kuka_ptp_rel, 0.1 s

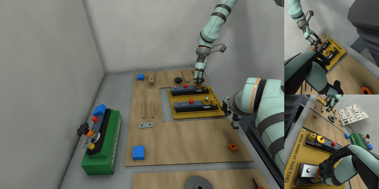R joints 46 104 -83 127 121 -17 -50, 308 -335 82, 0 0 -100, 55 84 0, 34, tips 11 13 104, 20 58 106, 5 61 105. L joints 65 34 -77 121 76 -62 26, 291 -55 98, -1 0 -100, 1 100 0, 30, tips 13 -10 91, 13 -69 91, 5 -36 62. Torso joints 285. Base. Camera 528 300 501, 8 -79 -60, -99 -2 -11

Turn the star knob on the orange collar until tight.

R: GRIP(39.0)
R: SET_thumb({thumb_x -0.1, thumb_y -2.1, thumb_z 0.0})
R: SET_index({index_x 0.2, index_y 1.6, index_z 0.1})
R: SET_middle({middle_x 0.0, middle_y 2.2, middle_z 0.2})
L: GRIP(30.0)
